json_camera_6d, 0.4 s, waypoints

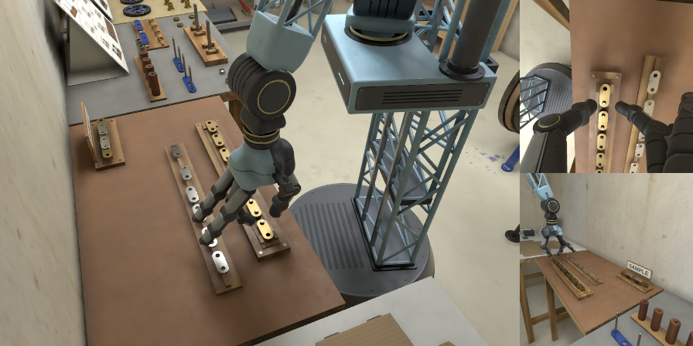R 5 77 796, 1 76 65, -92 26 -29, 30, tips 0 -28 176, 30 122 159, 0 26 178, -30 119 162. Camera 672, -1 -74 -67
{"arm": {"position": [0.005, 0.077, 0.796], "rotation": [0.387, 0.599, -0.701, -0.922, 0.260, -0.287], "gripper": 0.030, "thumb": [0.000, -0.028, 0.176], "index": [0.030, 0.122, 0.159], "middle": [0.000, 0.026, 0.178], "ring": [-0.030, 0.119, 0.162]}}

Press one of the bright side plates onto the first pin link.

{"arm": {"position": [0.005, 0.078, 0.796], "rotation": [0.387, 0.600, -0.700, -0.922, 0.261, -0.286], "gripper": 0.040, "thumb": [0.000, -0.039, 0.179], "index": [0.030, 0.125, 0.157], "middle": [0.000, 0.037, 0.181], "ring": [-0.030, 0.125, 0.156]}}
